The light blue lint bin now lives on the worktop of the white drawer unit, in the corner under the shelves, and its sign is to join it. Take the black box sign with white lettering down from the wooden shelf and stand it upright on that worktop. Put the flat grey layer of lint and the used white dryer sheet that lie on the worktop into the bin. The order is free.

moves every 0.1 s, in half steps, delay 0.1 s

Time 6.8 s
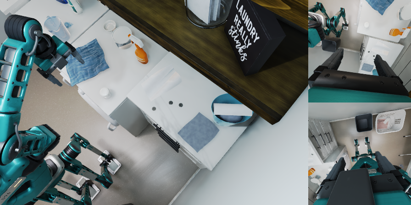C570 R389648194500600500434500425094e321620186 L413647331500600500566500575094e388618267

hold
L503506501500502500500
L508514503500508500500
L515526508503516501500
L523540511504524503500
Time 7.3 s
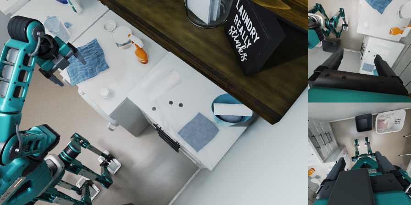C570 R389648194500600500434500425094e321620186 L415650332500600501571499570094e389618267

L531556513505532502500e528510493
L539572518505540502500
L544582520505544502500e537514497
L547584521507548501500e538514501
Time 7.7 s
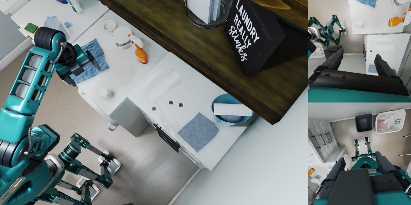C570 R389648194500600500434500425094e321620186 L423665336499600505588499547094e395621266

L549586522507550501500
L549588522508550503500
L549588522508550503500
L550586524507548501500e517502534
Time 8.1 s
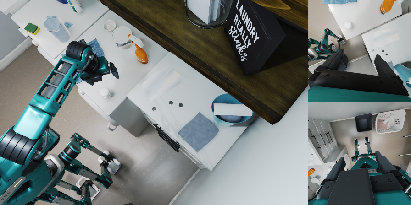C570 R389648194500600500434500425094e321620186 L432682340500600510599499515094e400622268

L553584525506546499500
L557580527508546498500
L560578530508544498500
L563576531507542496500
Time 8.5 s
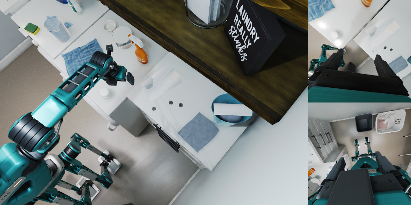C570 R389648194500600500434500425094e321620186 L445701346504599515598499479094e406624276

L565576534508540494500
L566572536508538494500
L567572535508538494500e527528570
L567572535508540494500e526532572
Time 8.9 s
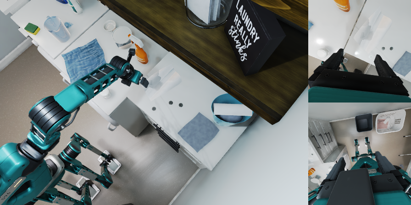C570 R389648194500600500434500425094e321620186 L459718353512598518587499451094e413628289

L566570533508538494500e528540569
L564566533508536494500e526544565
L556558530506532495500e522544556
L546546524506526495500e516538545
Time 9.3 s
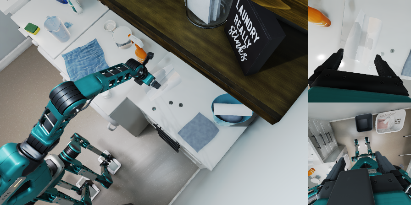C570 R389648194500600500434500425094e321620186 L473733360521596518569499428094e420637304

L534534519505518497500e511530535
L523522511504512498500e507522523
L513512507501506497500
hold
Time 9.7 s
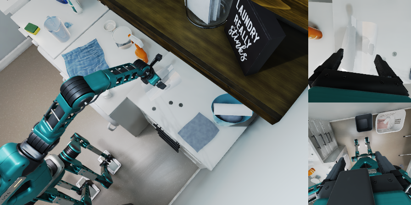C570 R389648194500600500434500425094e321620186 L480740363525595518559500419094e423644312

hold
hold
L500502500
L504510503
L507522505
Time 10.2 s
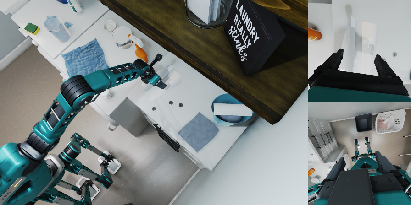C570 R389648194500600500434500425094e321620186 L480740364525595518559500419094e423645313

L512538510
L516548514
L513548512
L508540507
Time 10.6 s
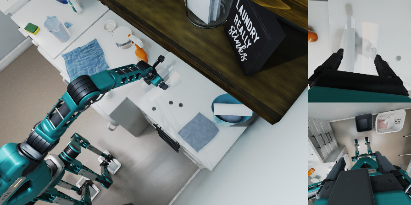C570 R389648194500600500434500425094e321620186 L482748366525595518559500419094e426651316

L504526503
L502514499
L500506500
hold
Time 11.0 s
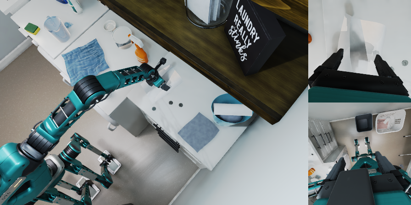C570 R389648194500600500434500425094e321620186 L483754366525595518559500419094e428656318

L500500500
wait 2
L500504500
L500510500
L500512500
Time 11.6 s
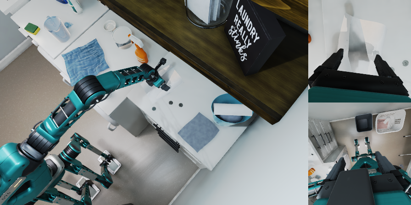C570 R389648194500600500434500425094e321620186 L483755366525595518559500419094e428656318

L500512500
L500512500
L500500500
hold
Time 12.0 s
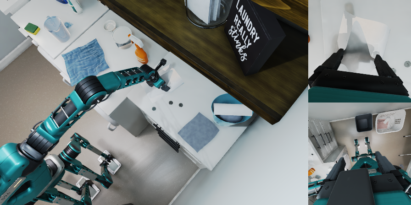C570 R389648194500600500434500425094e321620186 L484756366525595519559500419094e428657318

hold
hold
hold
hold
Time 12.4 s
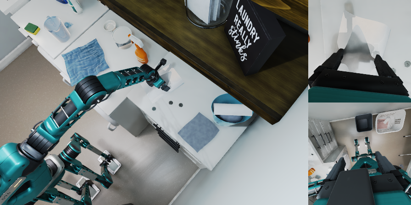C570 R389648194500600500434500425094e321620186 L484756367525595518559500419094e428657318

hold
L500502500
L500504500500500500490
L500504500500500500490
L500504500500500500490
L499504498500500500490
L499504498500500500490
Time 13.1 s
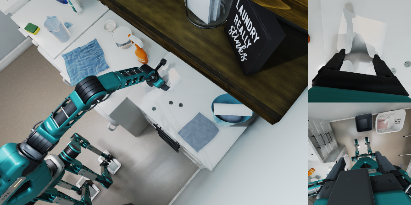C570 R389648194500600500434500425094e321620186 L484756367525595519559500419084e428657318

L500504500500500500490
L500504500498500501490
L500504500498500501490
L500504500500500500490
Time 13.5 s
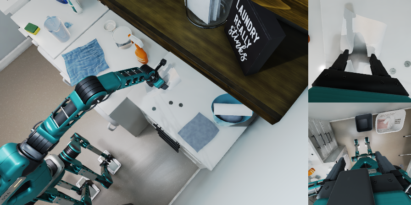C570 R389648194500600500434500425094e321620186 L484756366525595518559500419065e428657318

L500504500500500500490
L500504500500500500490
L498504501500500500490
L498504501500500500490
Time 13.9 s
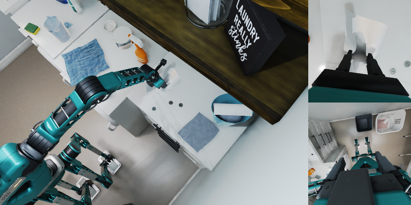C570 R389648194500600500434500425094e321620186 L484756366525595518559500419045e428657318

L500504500500500500490
L500504500498500501490
L498504501498500501490
L498504501500500500490
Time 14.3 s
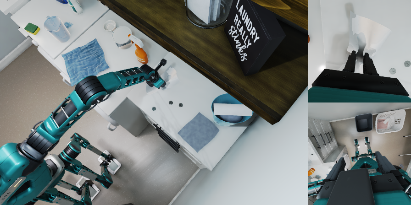C570 R389648194500600500434500425094e321620186 L484756366525595518559500419025e428657318

L500504500500500500491
L500504500500500500492
L500504500
L500504500500500500495
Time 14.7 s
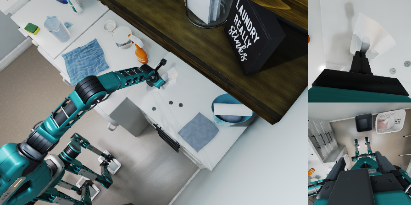C570 R389648194500600500434500425094e321620186 L484756366525595518559500419005e428657318

hold
hold
hold
hold
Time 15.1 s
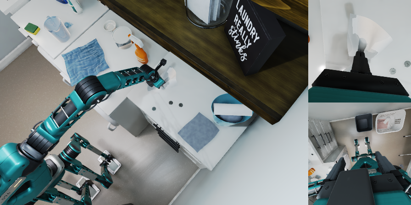C570 R389648194500600500434500425094e321620186 L484756366525595518559500419002e428657318

hold
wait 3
L498500501
L498494501
L502482499
